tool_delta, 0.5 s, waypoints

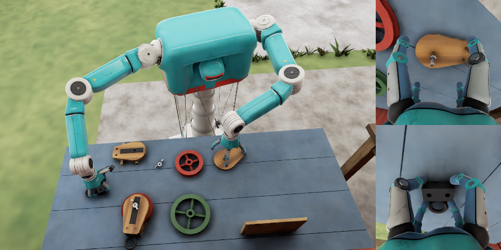R -439 1100 457, 1 100 0, -32 0 -95, 63, tips 0 -38 123, 38 0 123, 0 38 123, -38 0 123. L 137 1039 594, 0 100 0, 21 0 98, 126, tips 0 72 123, 72 0 123, 0 -72 123, -72 0 123. Base. Camera 1944, -3 81 58, 100 4 0

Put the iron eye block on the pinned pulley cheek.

R500500500500500500487t500508500i493500500m500493500r507500500 L462524482500500484500t500500500i500500500m500500500r500500500 B500500500
